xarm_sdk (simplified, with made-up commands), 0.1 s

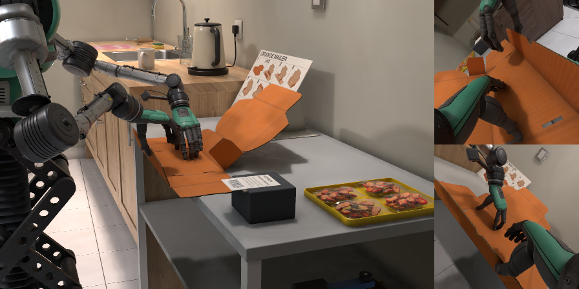R 376 -44 846, 26 11 -96, 88 37 29, 63, tips 15 6 124, 21 84 125, 4 84 125, -12 85 122, -27 87 109. L 476 83 783, 2 -4 -100, 1 100 -4, 96, tips 15 16 121, 21 -104 125, 3 -109 125, -12 -107 122, -28 -104 102. Base. Camera 35 -1487 1249, 32 91 -26, 94 -33 0
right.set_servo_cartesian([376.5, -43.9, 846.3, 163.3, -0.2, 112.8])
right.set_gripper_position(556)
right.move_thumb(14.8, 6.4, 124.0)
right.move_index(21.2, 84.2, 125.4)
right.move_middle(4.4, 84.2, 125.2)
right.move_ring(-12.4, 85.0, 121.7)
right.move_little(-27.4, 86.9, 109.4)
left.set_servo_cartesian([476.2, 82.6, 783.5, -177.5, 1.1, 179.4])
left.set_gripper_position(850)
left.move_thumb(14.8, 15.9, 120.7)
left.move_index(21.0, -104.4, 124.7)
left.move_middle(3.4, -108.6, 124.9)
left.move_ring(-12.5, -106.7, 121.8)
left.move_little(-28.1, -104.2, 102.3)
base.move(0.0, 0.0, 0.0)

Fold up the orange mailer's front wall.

right.set_servo_cartesian([407.8, -42.8, 845.5, 170.9, -0.1, 109.2])
right.set_gripper_position(420)
right.move_thumb(15.8, 18.4, 124.0)
right.move_index(21.2, 84.1, 125.4)
right.move_middle(4.4, 84.1, 125.2)
right.move_ring(-12.4, 85.1, 121.7)
right.move_little(-27.1, 86.6, 109.5)
left.set_servo_cartesian([473.7, 85.2, 769.5, -179.5, 0.1, 179.1])
left.move_thumb(15.7, 16.3, 120.6)
left.move_index(21.0, -105.9, 124.5)
left.move_middle(4.4, -106.6, 125.9)
left.move_ring(-12.5, -106.6, 121.8)
left.move_little(-28.5, -104.2, 102.2)
base.move(0.1, 0.0, 0.0)
